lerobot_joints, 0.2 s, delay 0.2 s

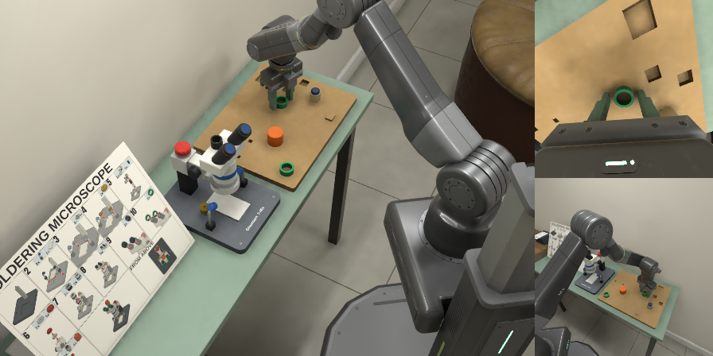R joints -36 63 66 0 51 3, 589 310 15, 0 0 -100, 55 -84 0, 50. Torso joints 417. Base. Camera -688 505 1236, 63 -8 -77, -13 -99 -1
{"j1.pos": -36.4, "j2.pos": 62.6, "j3.pos": 66.1, "j4.pos": 0.2, "j5.pos": 51.4, "j6.pos": 2.9, "grip.pos": 45, "t1.pos": 417.3, "forward.pos": 0.0, "left.pos": 0.0, "turn_left.pos": 0.0}

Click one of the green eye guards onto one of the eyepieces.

{"j1.pos": -36.4, "j2.pos": 62.7, "j3.pos": 65.9, "j4.pos": 0.2, "j5.pos": 51.5, "j6.pos": 3.0, "grip.pos": 22, "t1.pos": 417.3, "forward.pos": -0.1, "left.pos": 0.0, "turn_left.pos": 0.0}
